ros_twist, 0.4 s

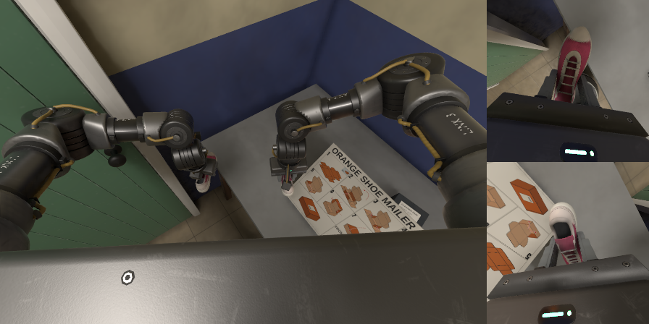R 422 -172 167, 0 -12 -99, 0 99 -12, 37. L 461 119 167, 23 -4 -97, -25 -97 -2, 40. Base. Camera 121 -4 843, 48 -2 -88, -5 -100 0

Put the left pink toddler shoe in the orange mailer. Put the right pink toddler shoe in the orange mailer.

right_twist: {linear: {x: -0.001, y: 0.000, z: -0.001}, angular: {x: 0.00, y: 0.00, z: 0.00}}
right_gripper: {position: 0.028}
left_twist: {linear: {x: 0.000, y: 0.000, z: 0.000}, angular: {x: 0.00, y: 0.00, z: 0.00}}
left_gripper: {position: 0.028}
cmd_vel: {linear: {x: -0.216, y: -0.006}, angular: {z: 0.137}}
